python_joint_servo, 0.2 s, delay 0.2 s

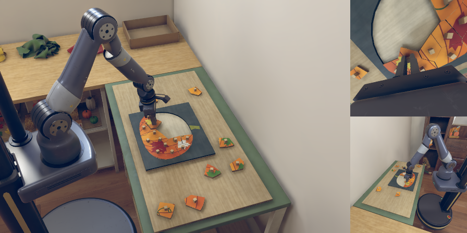R joints -8 46 102 -11 26 48, 478 36 850, 13 -7 -99, -50 -86 0, 11. Torso joints 540. Base. Camera -31 -985 1915, 38 63 -67, 85 -52 0
arm.servo_j([-0.132, 0.795, 1.784, -0.199, 0.453, 0.833])
arm.gripper.move(0.011)
torso.move(0.540)
base.move(0.000, 0.000, 0.000)

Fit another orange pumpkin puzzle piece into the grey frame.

arm.servo_j([-0.137, 0.808, 1.793, -0.210, 0.431, 0.850])
arm.gripper.move(0.000)
